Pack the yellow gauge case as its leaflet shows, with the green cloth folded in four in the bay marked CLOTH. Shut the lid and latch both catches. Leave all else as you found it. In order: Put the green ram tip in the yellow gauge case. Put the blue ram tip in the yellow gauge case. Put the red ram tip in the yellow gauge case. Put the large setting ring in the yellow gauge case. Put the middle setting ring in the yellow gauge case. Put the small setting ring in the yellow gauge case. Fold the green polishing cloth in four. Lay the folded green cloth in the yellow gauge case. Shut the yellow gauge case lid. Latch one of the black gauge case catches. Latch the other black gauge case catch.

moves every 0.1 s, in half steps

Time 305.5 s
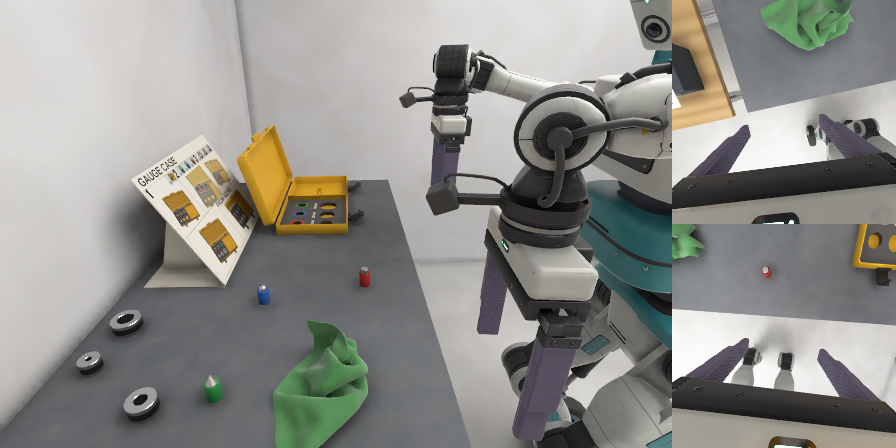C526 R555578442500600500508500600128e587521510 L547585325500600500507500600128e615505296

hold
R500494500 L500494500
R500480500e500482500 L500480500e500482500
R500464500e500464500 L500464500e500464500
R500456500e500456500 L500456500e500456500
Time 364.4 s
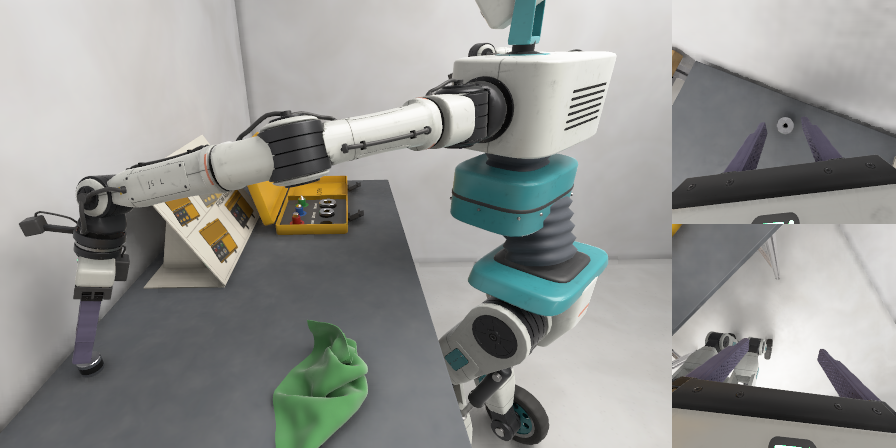C526 R606578556500600500574500567128e680524562 L392612366467593481450500587065e487533371

hold
hold
hold
L501522504
L503544503500500498500
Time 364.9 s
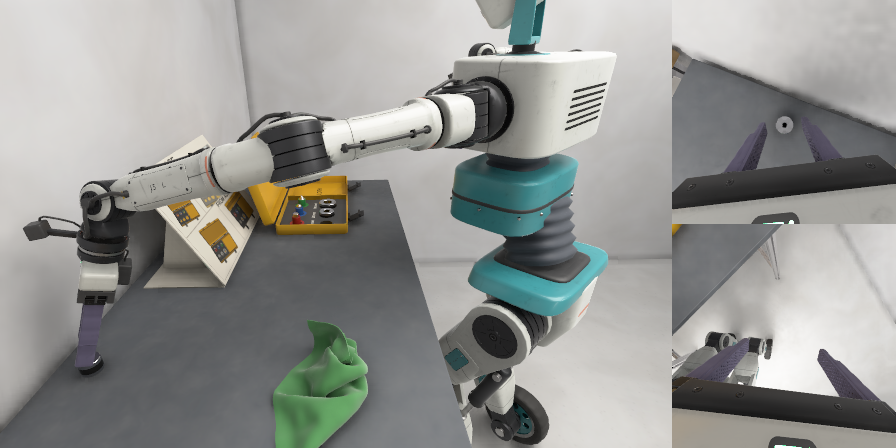C526 R606578556500600500574500567128e680524562 L392614366467593481450500587065e487533372

L502540502
L500522500
L500508500
hold
L500502500
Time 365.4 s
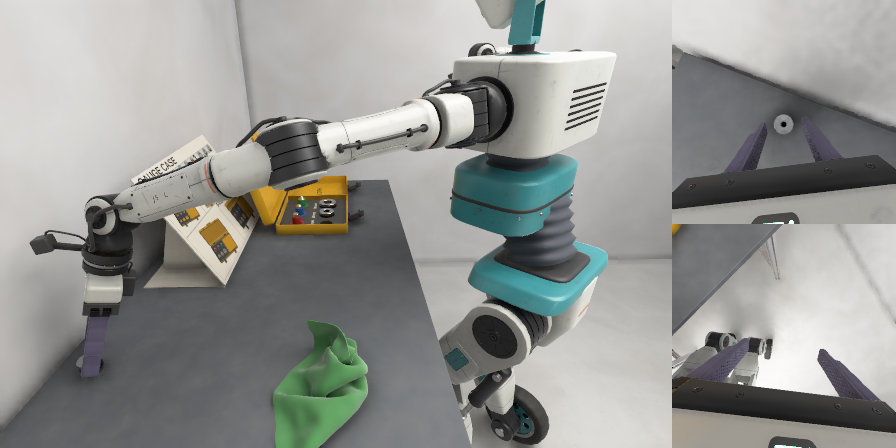C526 R606578556500600500574500567128e680524562 L392620366468593481450500587065e486535374

L500500500500500500460
L500500500500502500460
L500500500500500500460
hold
L500500500500500500460
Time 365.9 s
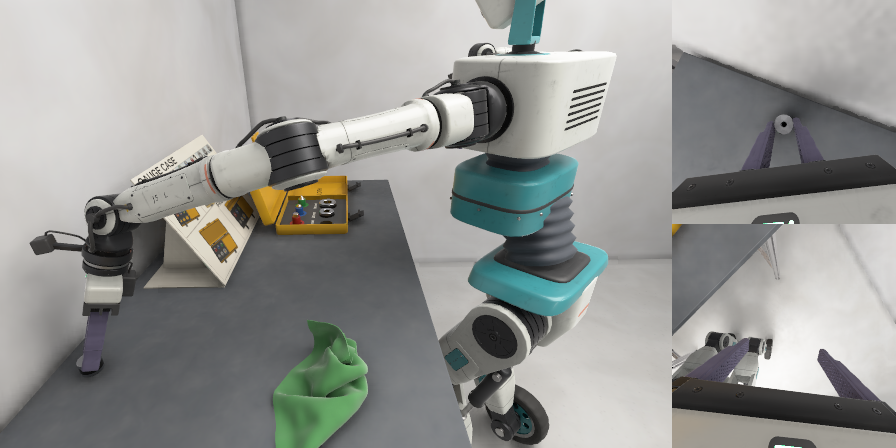C526 R606578556500600500574500567128e680524562 L392620366468593481450500587035e486535374

L500500500500500500465
hold
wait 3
L500462500
L503422505
L518404525
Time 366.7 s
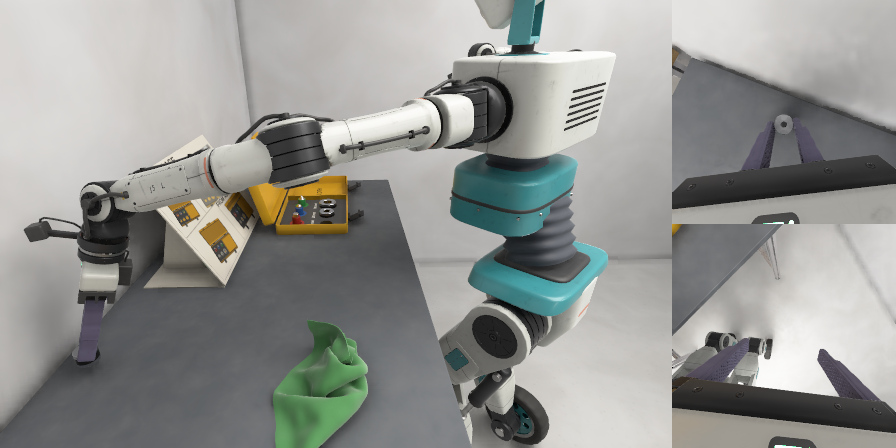C526 R606578556500600500574500567128e680524562 L393612366468593481450500587035e487533371

L535412546500498500500
L553444572500496500500
L567480596500494500500
L575498608500494500500
L578502610502494498500
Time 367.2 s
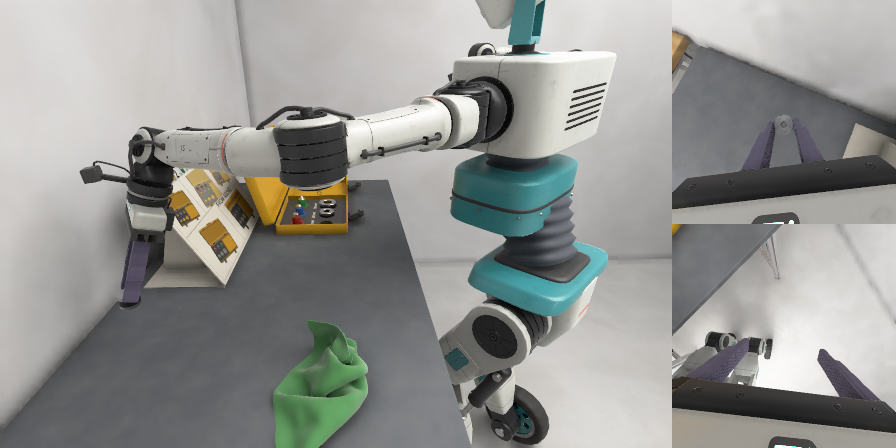C526 R606578556500600500574500567128e680524562 L407599387468592479447500585035e494530363

L577500608502494498500
L578502610502494498500
L580502609502494500500
L580502609502494500500e473498537
Re502496498 L580502609502494498500e466492549
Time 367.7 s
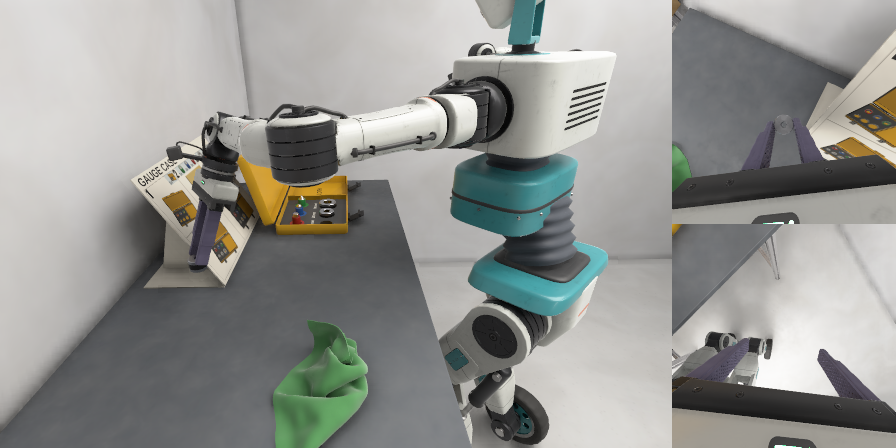C526 R606578556500600500574500567128e680524562 L428599417468592478442499581035e490530368

Re502498498 L580504609500494498500e463490562
L577500608500494498500e460494570
L577500606500494498500e463492580
L577500608502496498500
L577500608502496500500
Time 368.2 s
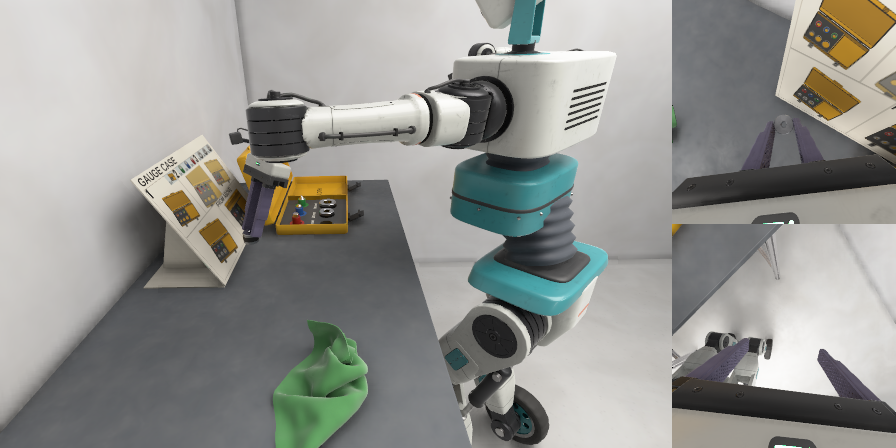C526 R606578556500600500574500567128e680523562 L449599446471593476437500578035e479528388

L577500606500494500500
L577500606500494500500e482494613
L577500606502494500500e491496617
L575498606502494500500e502500618
L575500606502494500500e512500618
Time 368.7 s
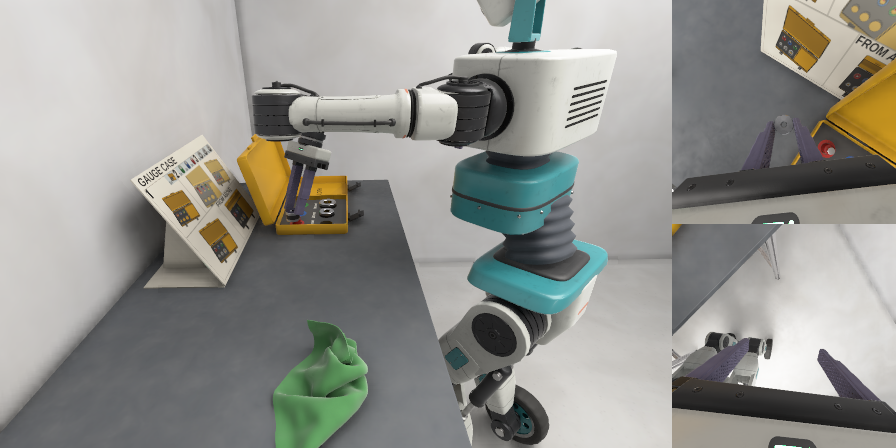C526 R606578556500600500574500567128e680523562 L470599476472593475433500574035e475528420

L575500604500496500500
L574506600500496500500
L568518591502496500500
L541540556
L513558522
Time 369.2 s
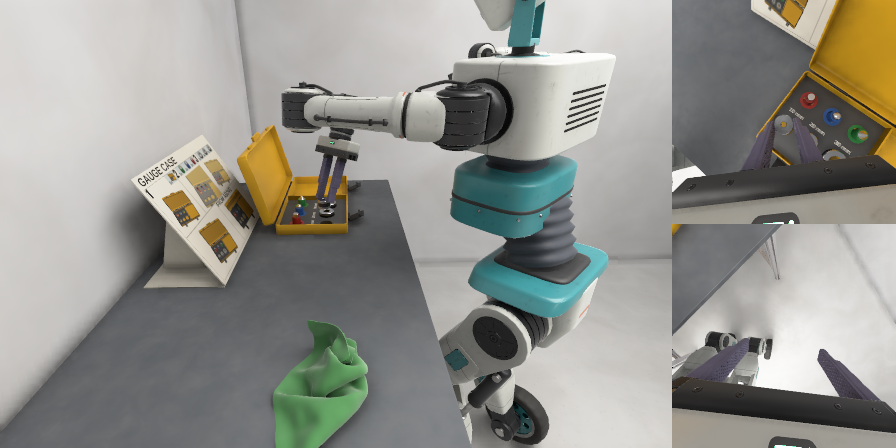C526 R606578556500600500574500567128e680524562 L488604501473592473430500571035e482531448

L500552502502500500500e503520503
L498530500
L500516500
L500510500
hold
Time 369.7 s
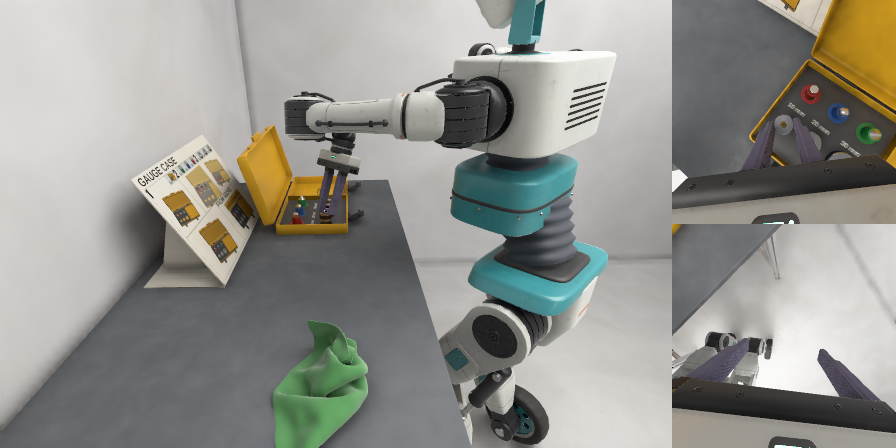C526 R606578556500600500574500567128e680524562 L488613501473593474430500571035e483535448

L500500500
hold
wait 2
L500510500
L502522500
L502524500
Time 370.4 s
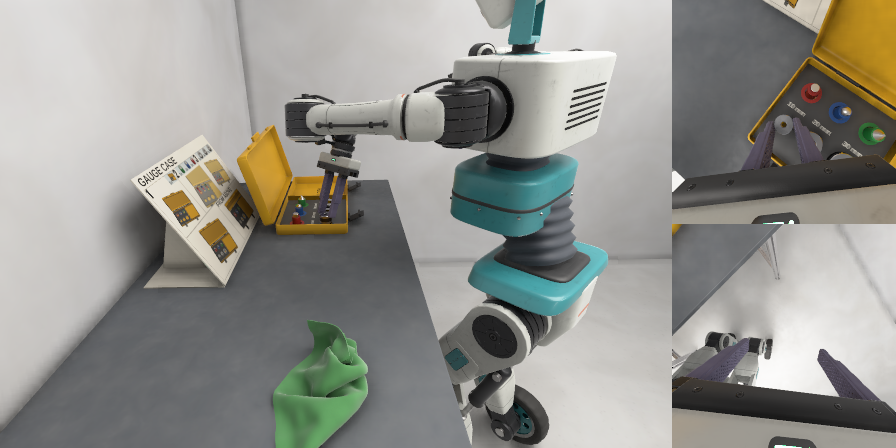C526 R606578556500600500574500567128e680524562 L488615501473593474430500571035e483537449

L500520500
L500514500
L500506502
hold
hold
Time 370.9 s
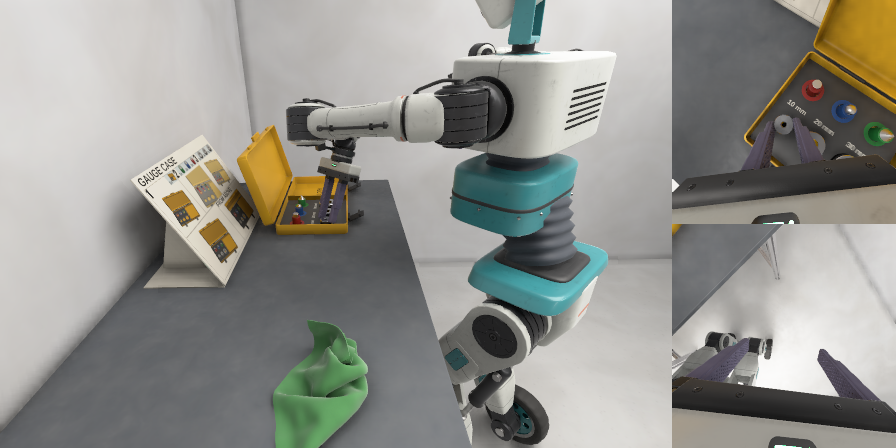C526 R606578556500600500574500567128e680524562 L488619501473593474430500571035e484538449

hold
L500500498500500500512
hold
L500500500
hold
hold
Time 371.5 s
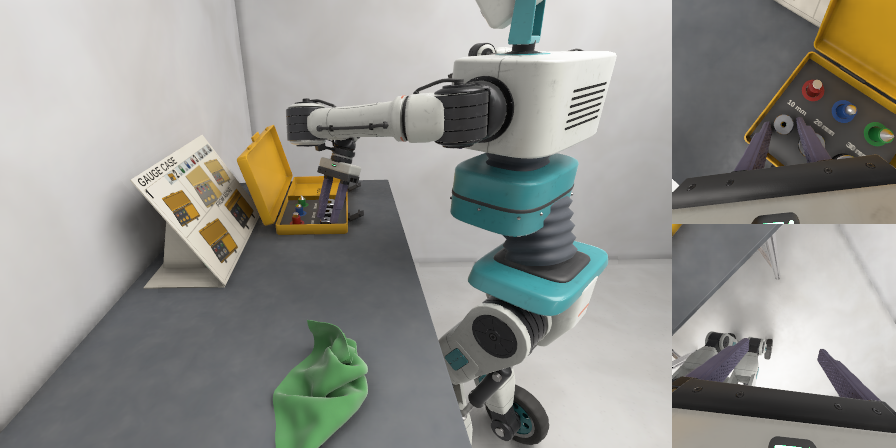C526 R606578556500600500574500567128e680524562 L488619501473593474430500571047e484539449

hold
L500482500
L502452500
L512426499e495458497
L531416499
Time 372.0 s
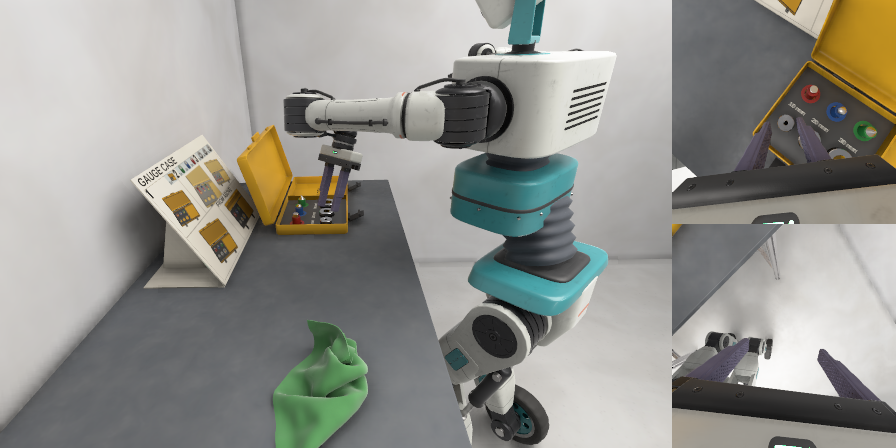C526 R606578556500600500574500567128e680524562 L490607501473593474430499571047e483534448

L543418501e507452513
L549428499e513440520
L543444499e514440517
L529466500e511462512
L514484499e508480508
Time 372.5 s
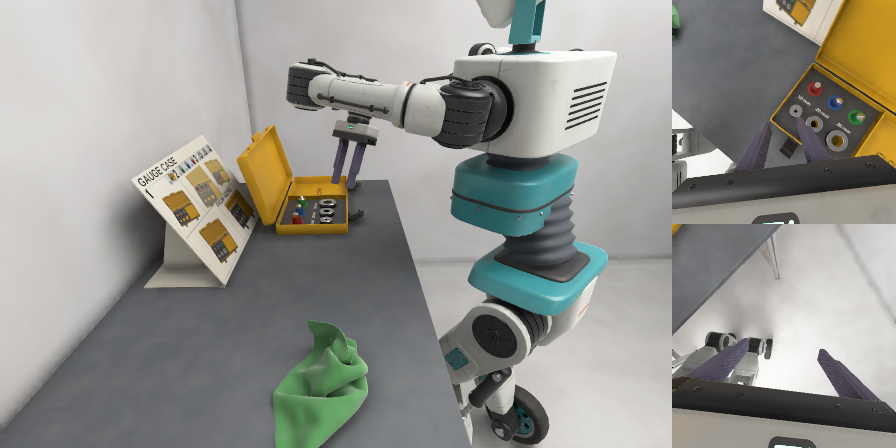C526 R606578556500600500574500567128e680523562 L500592501473593474430500571047e485520452

L504494499
hold
hold
hold
B500500502
B500500506
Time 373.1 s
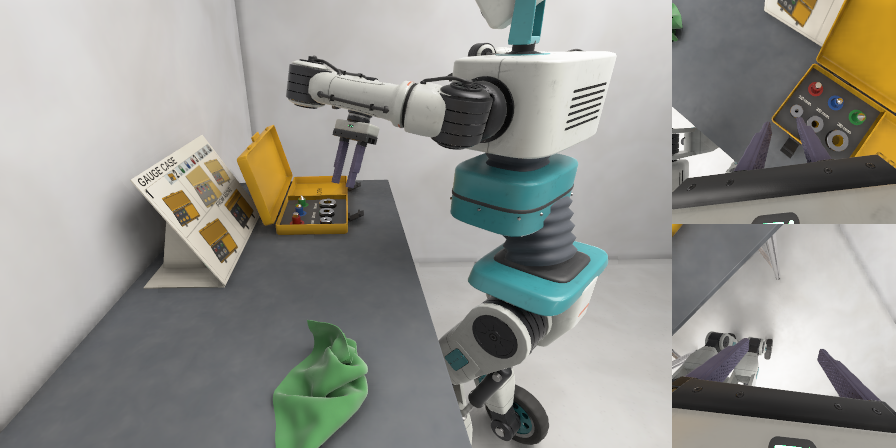C526 R605578556500600500574500567128e679524562 L500591500473593474429500571047e485519452

L500500500 B500500511
B500500518
B500500524
B500500530
R498500500 L500500498 B500500535
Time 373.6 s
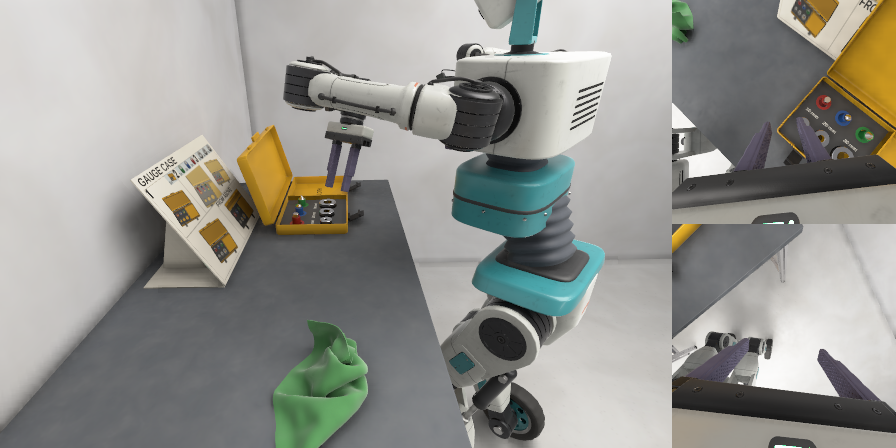C526 R596578556500600500568500573128e670524567 L496591491476593471423500564047e485519442

B500500541
B500500547
R500500498 B500500552
B500500556
B500500560
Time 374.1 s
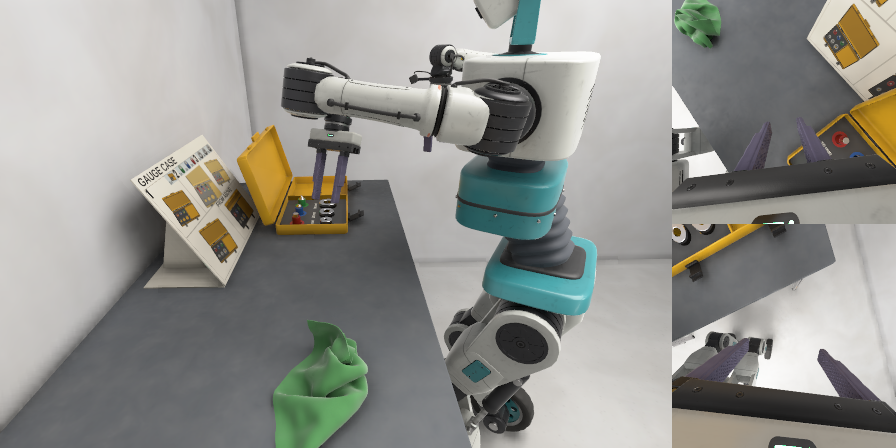C526 R574578552500600500552500585128e646524577 L489591469482593467412500548047e488519420

L500500498 B500500564
B500500568
R498500500 B500500572
L500500500500498500500 B500500575
B500500577
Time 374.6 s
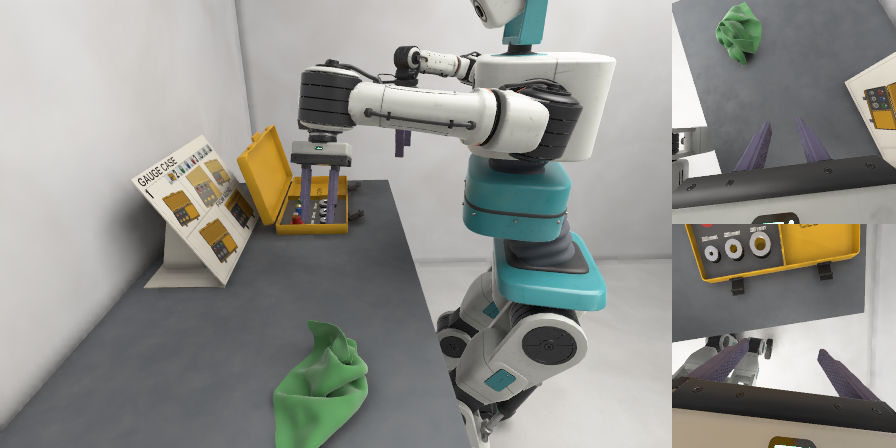C526 R546578539500600500527500596128e609524583 L487591436492593464402500522047e499519389

B500500580
B500500581
B500500582
B500500583
B500500584
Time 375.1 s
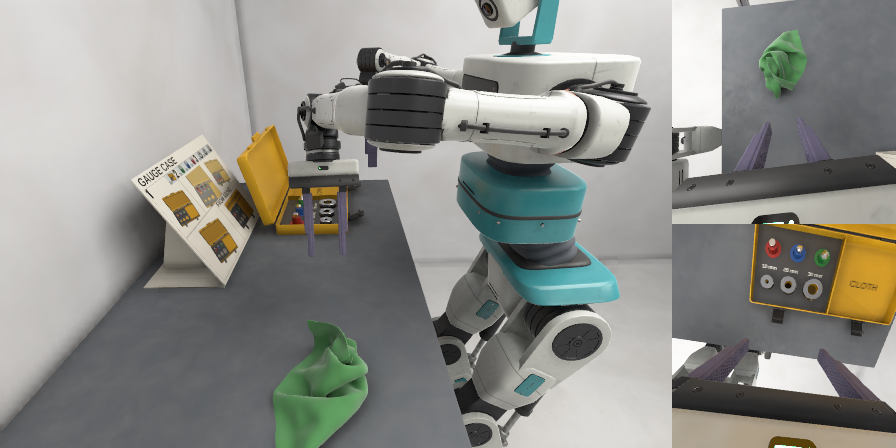C526 R519578516500600500496500600128e566524578 L496591399503593463401500490047e521519359

B500500584
B500500583
B500500582
B500500580
B500500578
